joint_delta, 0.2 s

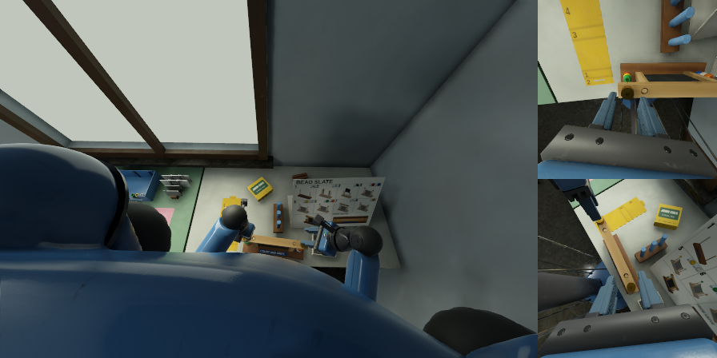R joints -8 -26 143 32 -105 116, 271 -72 303, 7 53 -84, 99 -11 2, 38. L joints -19 -32 138 0 -106 -163, 227 166 223, 0 0 -100, -3 -100 0, 38. Torso joints 837. Base. Camera 93 19 966, 48 14 -86, 29 -96 0

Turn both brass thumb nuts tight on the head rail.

R518487508519517516500 L499500500500500501500 B500500500
